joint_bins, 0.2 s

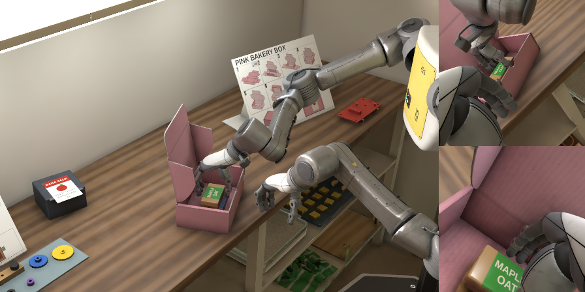R joints 69 5 -73 71 29 -85 91, 700 141 53, 0 0 -100, 98 -17 0, 64, tips 12 11 134, 25 91 136, 7 91 135, -11 91 131. L joints 12 63 -9 131 72 -72 0, 514 324 131, 0 0 -100, -69 73 0, 64, tips 12 -11 133, 25 -91 135, 6 -91 136, -11 -91 131. Torso joints 771. Base. Camera 622 1549 1063, 4 -86 -52, -100 -5 2

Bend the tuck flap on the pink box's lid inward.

132 130 133 135 131 120 126 157 128 128 128 128 128 128 128 128 128 128 128 128 128 128 128 128 128 128 128 156 128 128 128 128 128 128 128 128 128 128 128 128 128 128 128 128
